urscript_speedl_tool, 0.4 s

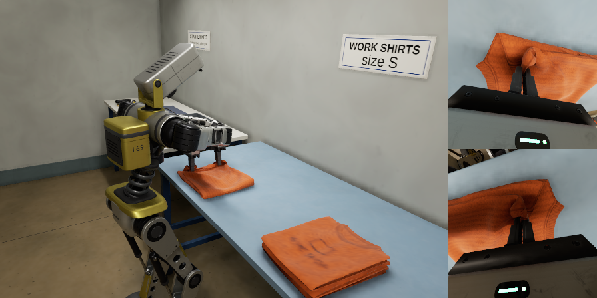R -155 684 1573, 3 100 -4, -50 5 86, 4. L -14 685 1659, 12 97 -20, 49 -23 -84, 5. Base. Camera 724, 1 34 94, 100 -2 0

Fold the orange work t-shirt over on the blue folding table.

speedl(in_tool([-0.001, 0.010, 0.016, -0.11, 0.01, 0.00]), a=5) # right
rq_move(255) # right
speedl(in_tool([0.001, -0.013, 0.014, 0.12, 0.00, 0.00]), a=5) # left
rq_move(255) # left
set_base([0.000, 0.000, 0.000])
